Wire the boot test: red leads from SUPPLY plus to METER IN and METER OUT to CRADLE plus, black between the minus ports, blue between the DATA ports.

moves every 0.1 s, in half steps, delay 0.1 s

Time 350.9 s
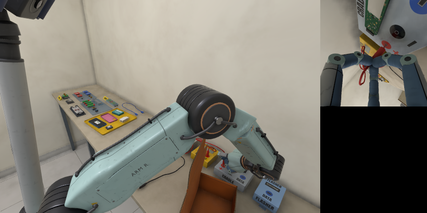C526 R580635390484564575417533454002t500490632i505503629m491506632e526540328

R500504500t500506496i497498498m508495494
hold
R500500500
hold
Ri496498498
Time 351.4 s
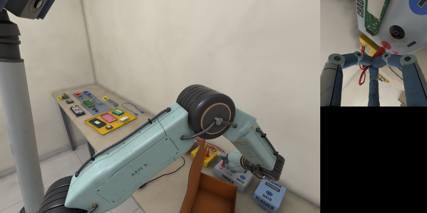C526 R580635390484564575417532454001t500490632i505503629m492506632e526540328

hold
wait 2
R500506502t500505497i498499499m507495495
R500512502t500506497i497498499
R500516500t500507495i496497497m509494493
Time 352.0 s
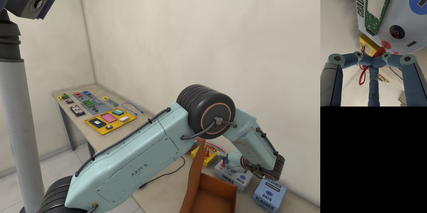C526 R580635390484564575417533454001t500490632i505503629m492506632e526540328

R500514502t500508495i494497496m510493492
R500516500t500509494i493496495m512493491
R498518500
R498522502
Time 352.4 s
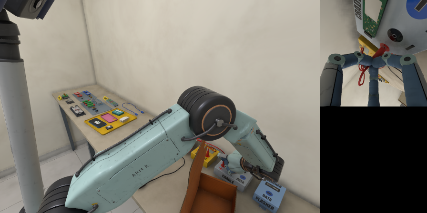C526 R580637390484564575417533454001t500490632i505503629m491505632e527541328

R498526502
R498522502
R498526502498500502500
hold
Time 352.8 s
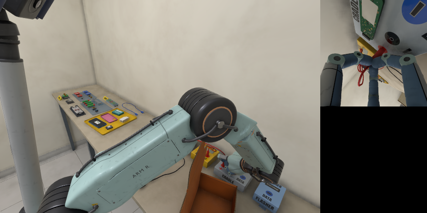C526 R580638389484564575417533454001t500490632i504502628m491505632e528542328

hold
R496518504
R496510504
R496504504
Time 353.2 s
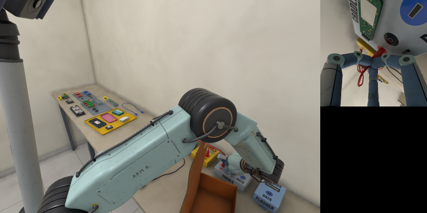C526 R580639389484564575417533454001t500489632i503502628m490505633e528542328

R496500504
R496496504
R496496504
R498496504m512492490
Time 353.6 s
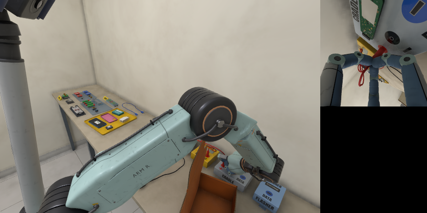C526 R580638389484564575417532454001t500490632i504503629m492506633e527541328

Rt500509494
R498498502
hold
R500500500
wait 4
Rt500507495i495497496m509494492
Rt500500498i502501500m502498496
Rt500495500i508504503m496501499
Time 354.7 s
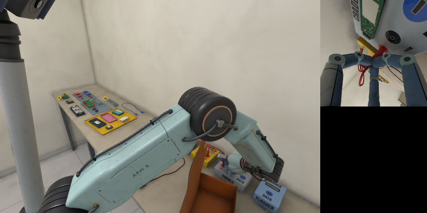C526 R580638390483564575417532454001t500490632i505503629m492506633e527541328

Rt500494500i508505503m494502500
Rt500494501i508505504m494502501
Rt500497501i506504503
Ri503502502m499500500
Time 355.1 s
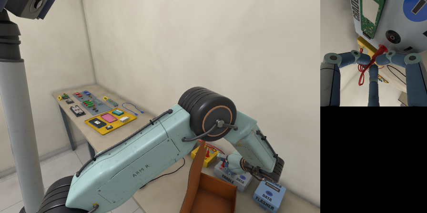C526 R580638389483564575417532454014t500484632i512507632m487508632e527541328

Rt500501500
Rt500501500i499499500
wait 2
R503484484496496498500t500495500i504502500m496503500
R507468465490490497500
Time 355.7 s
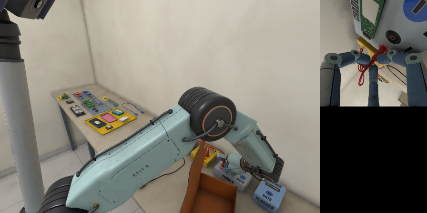C526 R580638389483565574417532454015t500485633i513508633m486508632e527541328

R514460447484484495500
R515456437479478494500
R512452447481474490500
R507450465487472487500
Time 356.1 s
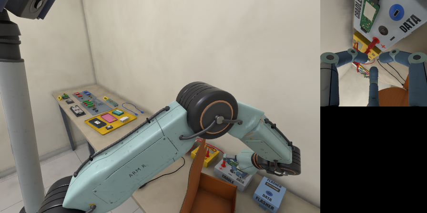C526 R582629377477574563426529440025t500480633i517510633m482510633e525537324

R497444492499470486500
R487438515509468485500
R481436532511468485500
R479432540513468485500
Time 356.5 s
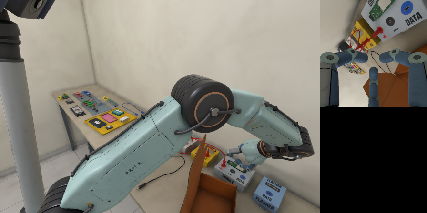C526 R581616376472577558445537425025t500480633i518510633m482511633e522533324

R476434544513468487500
R476438544513470487500
R473440542515470487500
R473436542515470485500
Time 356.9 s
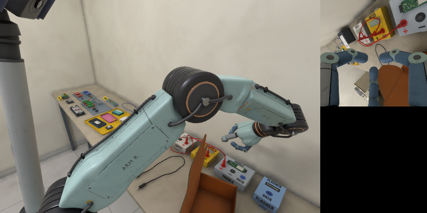C526 R576602386467575557469549418025t500480633i518510633m482511633e518529327

R471436538515470485500
R467436537513470487500
R463438535513470487500
R455442534513468487500
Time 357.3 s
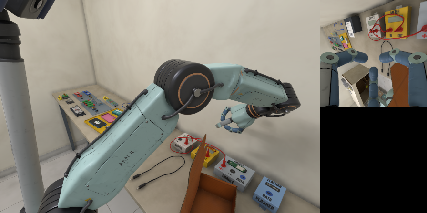C526 R569587394462574556494559419025t500480633i518510633m482511633e514526329

R446452529511468489500
R438460525509466489500
R431474520509466491500
R427486514507464493500
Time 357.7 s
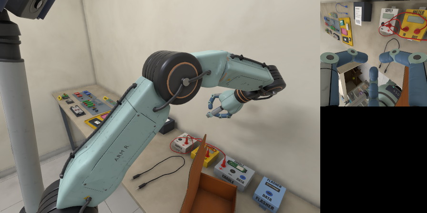C526 R556578400456573552519564426025t500480633i518510633m482511633e508521331

R428496508505464494500
R428506504505464494500
R428514502503466494500
R426520500503464494500
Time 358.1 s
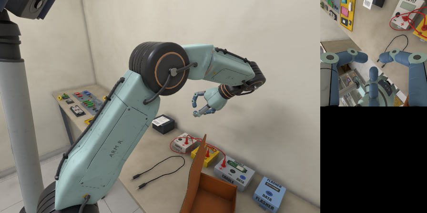C526 R540578402447574542542566437025t500480633i518510633m482511633e501517333

R428526498503464494500
R433530495503466494500
R439536493503464494500
R441542493503464494500
